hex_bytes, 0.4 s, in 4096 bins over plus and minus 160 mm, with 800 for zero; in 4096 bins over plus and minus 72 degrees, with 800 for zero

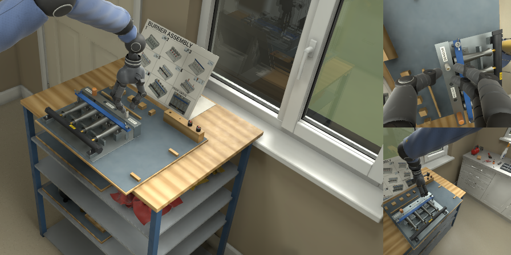R -125 1103 1486, -7 99 -11, -85 -11 -51, 21, tips 0 -22 176, 15 23 178, -15 19 177. Base. Camera 2131, 7 62 78, 99 -12 0

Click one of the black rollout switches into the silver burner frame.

94D5FE7208227EC798D4A80080080080080080080080F803800800800
